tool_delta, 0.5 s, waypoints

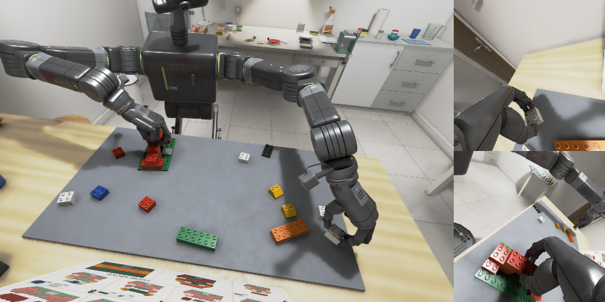R -210 455 533, 1 100 -2, 100 -1 0, 25, tips 16 26 124, 25 66 125, 7 66 124, -10 43 56, -22 42 51. L 278 451 232, -1 100 0, -66 0 75, 27, tips 15 -25 124, 24 -67 125, 6 -67 125, -10 -43 56, -22 -42 51. Base. Camera 525, 4 68 74, 100 -5 0

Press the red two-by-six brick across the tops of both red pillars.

R500500502501501499503t501499500i500501500m500501500r500500501l501499500 L501498503500500501484t501489498i500504499m501506498r500501501l501501501 B500500500
